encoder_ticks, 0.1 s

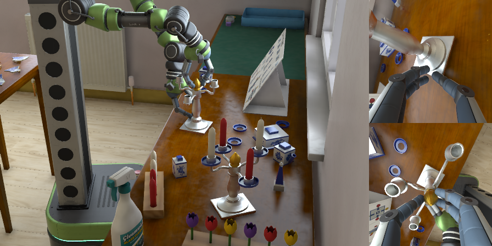R joints 15 -18 110 19 -57 150, 404 -278 903, 0 1 -100, -99 -16 0, 20, tips 0 -20 145, 12 17 146, -12 17 146. L joints -52 19 37 25 -48 10, 389 -222 755, 47 -54 -70, -78 13 -62, 4, tips 0 11 145, 12 -10 146, -12 -10 146. Torso joints 778. Base. Camera 291 -1853 1578, 4 88 -47, 100 -5 0
2221,1844,3301,2263,1404,3757,20,0,-20,145,12,17,146,-12,17,146,1457,2263,2470,2331,1500,2162,4,0,11,145,12,-10,146,-12,-10,146,778,0,0,2048

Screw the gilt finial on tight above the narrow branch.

2277,1885,3268,2443,1221,3390,25,0,-23,145,12,20,146,-12,21,146,1457,2271,2447,2334,1508,2158,21,0,28,150,12,-10,147,-12,-10,147,778,0,0,2048
